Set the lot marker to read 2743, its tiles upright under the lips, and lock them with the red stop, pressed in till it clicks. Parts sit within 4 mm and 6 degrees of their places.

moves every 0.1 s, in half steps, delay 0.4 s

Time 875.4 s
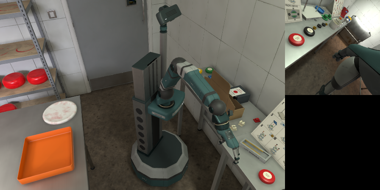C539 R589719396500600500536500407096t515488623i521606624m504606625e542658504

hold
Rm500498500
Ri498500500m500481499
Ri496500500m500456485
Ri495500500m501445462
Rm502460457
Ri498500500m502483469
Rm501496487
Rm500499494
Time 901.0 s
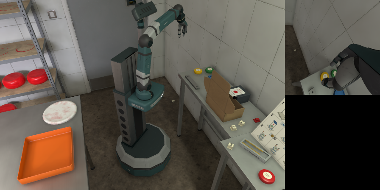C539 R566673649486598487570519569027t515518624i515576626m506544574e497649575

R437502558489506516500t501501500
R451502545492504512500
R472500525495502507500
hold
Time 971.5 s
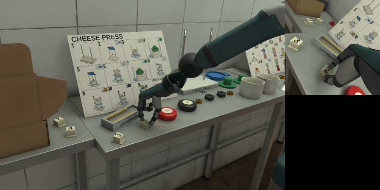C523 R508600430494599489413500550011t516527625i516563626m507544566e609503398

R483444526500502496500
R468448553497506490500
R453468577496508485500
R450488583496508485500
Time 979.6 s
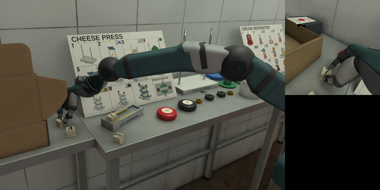C523 R439599428470590469428499569010t516527624i515562625m507544569e563540406

R512496499513482491500
R506476499507490495500i500496499m500500501
R508452501
R525436511500502498500
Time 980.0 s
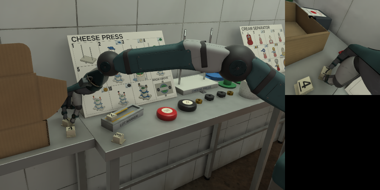C523 R444599428485596478416500555011t516527624i516562626m507544566e563541406

R552434524498508498500
R577456535496512498500
R594482543494514495500
R602498546495516493500m500500501
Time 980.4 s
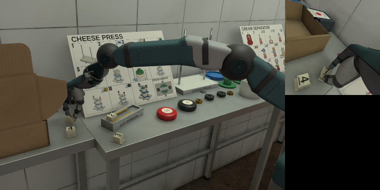C523 R446592429489597480414501551011t516527624i515563626m507544566e565538406

R603500548495516493500
R603500548495516493500
R601500548495518493500
R601500548495518493500
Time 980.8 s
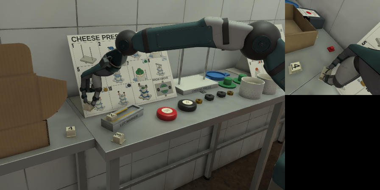C523 R464586437489597478420504559011t516527624i515563626m507544567e579522407

R597504547495518493500
R574514536497514494500
R545522525498508496500
R521518514
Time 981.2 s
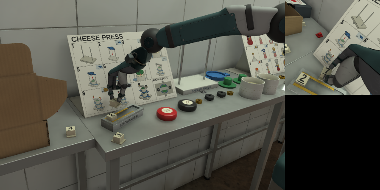C523 R485586445489597476428509569011t516527624i515563626m507544567e593512407

hold
hold
hold
hold
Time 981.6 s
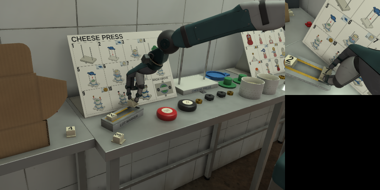C523 R496589450490596475433512573011t516527624i515563626m507544567e598509407

hold
R498502498502494496500
R496504498507488495500
R496508498506488497500
R498508500
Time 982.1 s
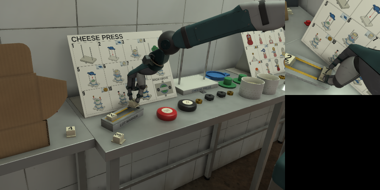C523 R496589451490596475433512573011t516527624i515563626m507544567e598509407

R496506502
R496504504t499504499
R500506500503502506500
R504510498507502513500
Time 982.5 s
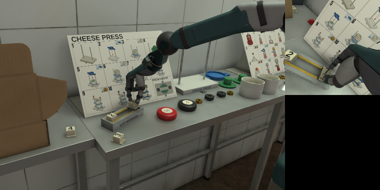C523 R496591451494597478428511569011t516527624i515563626m507544567e597509407

R506510499507502513500
R506510501505500509500
R506512501505500509500
R508512501505502511500
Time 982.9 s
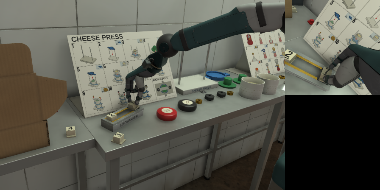C523 R495592451490597480428507569011t515527624i515562626m507544567e598509407

R506508501503502508500
hold
R500504500
hold
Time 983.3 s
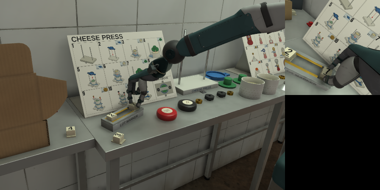C523 R497594451483597483429499570011t514526624i515562625m507544567e600507406

R500502500t501506499i501495498
R500496500t501510498i501491497
R500490500498500498500t502512498i502490497m500501498
R498484500497500492500t502512497i502489497m500500497
R498482502494500485500m500500497
R496484502490500481500m500501498
